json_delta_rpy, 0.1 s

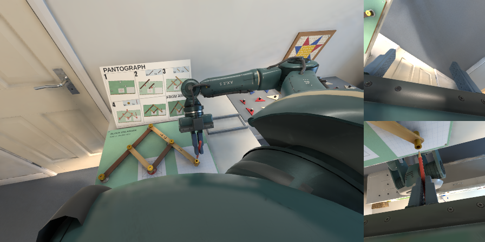R 234 -212 136, -65 28 -71, -40 -91 0, 6. L 415 379 329, 0 0 -100, 0 100 0, 110. Base. Head -35 49. Camera 94 -44 530, 54 -37 -75, -57 -82 0

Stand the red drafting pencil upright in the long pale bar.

{"right": {"position": {"x": -0.1, "y": -1.0, "z": -1.8}, "grip": 0.00}}
